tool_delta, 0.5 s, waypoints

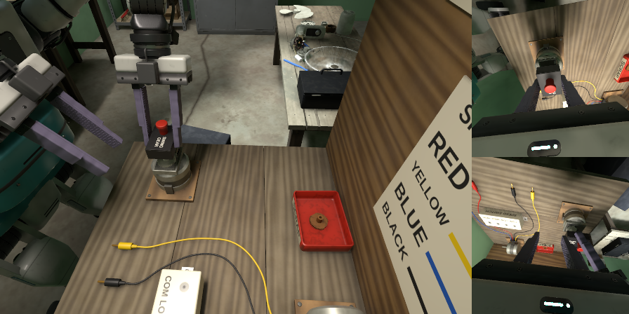R -226 323 310, 56 83 -3, 5 0 100, 55. L -156 376 400, -2 93 -36, 100 0 -6, 50. Base. Camera 516, -1 73 68, 100 1 0

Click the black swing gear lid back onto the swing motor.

R500500500500500500500 L512500531500500500490
